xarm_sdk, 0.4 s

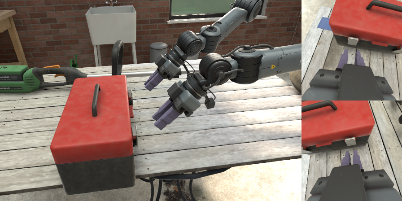R 632 -20 904, 70 1 -71, 0 -100 -1, 12. L 632 206 904, 71 0 -71, 0 -100 0, 25. Camera 717 714 1280, -10 -85 -51, -99 13 -2
right.set_servo_cartesian([632.2, -20.0, 904.1, -179.5, -44.8, -0.1])
right.set_gripper_position(108)
left.set_servo_cartesian([631.8, 205.8, 904.5, 179.9, -45.0, 0.1])
left.set_gripper_position(225)

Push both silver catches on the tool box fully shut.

right.set_servo_cartesian([583.8, -19.0, 951.1, -179.6, -44.9, -0.3])
right.set_gripper_position(665)
left.set_servo_cartesian([583.5, 206.4, 951.3, 180.0, -45.0, 0.1])
left.set_gripper_position(782)
